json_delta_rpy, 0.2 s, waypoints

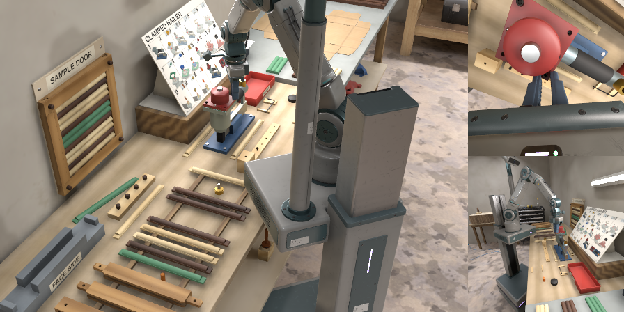R 494 140 190, 0 0 -100, 99 -16 0, 13. Base. Camera -1114 654 1179, 77 -24 -59, -31 -95 -1

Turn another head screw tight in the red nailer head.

{"arm": {"position": {"x": 2.0, "y": 0.1, "z": 0.4}, "rotation": {"roll": 0.0, "pitch": 0.0, "yaw": 29.0}}, "base": {"forward": -0.1, "left": 0.0, "turn_left": 0.0}}
